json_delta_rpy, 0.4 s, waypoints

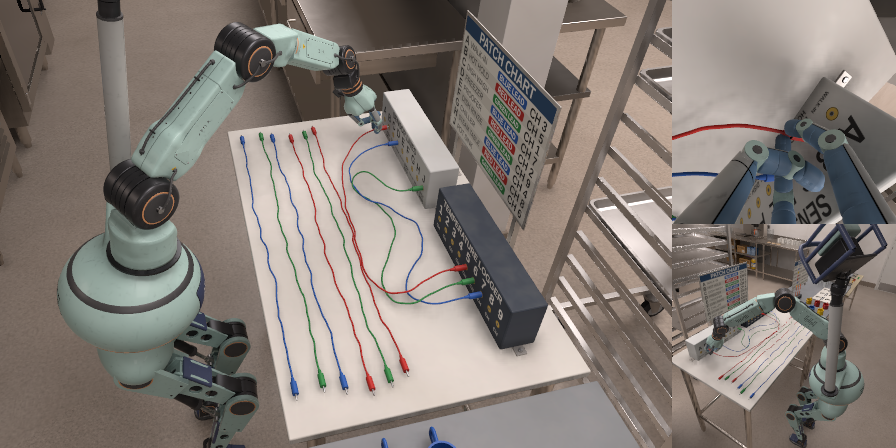R 589 339 54, 43 1 -90, 90 0 43, 16, tips 0 28 103, 9 4 148, -9 4 148. Base. Camera 132 -1050 1037, 18 71 -68, 97 -24 0

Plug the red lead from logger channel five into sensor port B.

{"arm": {"position": {"x": 0.2, "y": 0.0, "z": -0.4}, "grip": 0.08, "thumb": {"thumb_x": 0.0, "thumb_y": -0.1, "thumb_z": -1.5}, "index": {"index_x": -16.3, "index_y": -1.9, "index_z": -9.1}, "middle": {"middle_x": 13.9, "middle_y": -2.7, "middle_z": -7.4}}, "base": {"forward": 0.1, "left": 0.0, "turn_left": 0.0}}
